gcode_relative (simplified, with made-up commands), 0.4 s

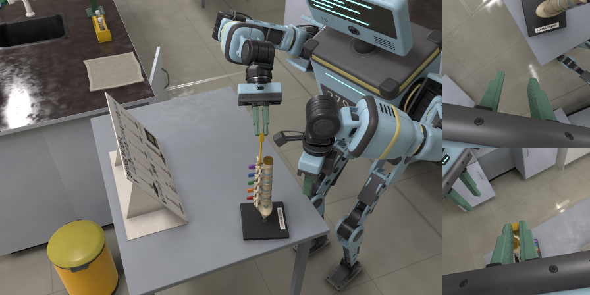R 571 57 362, 46 63 -62, 81 -58 0, 10. L 561 227 301, 0 -1 -100, -89 -45 0, 35. Base. Camera 1137 655 1057, -44 -60 -67, -80 61 -2

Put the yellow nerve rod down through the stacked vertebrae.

T1 G91 G1 X-0.7 Y-0.2 Z-46.3 A0.0 B0.0 C0.0 S0.4
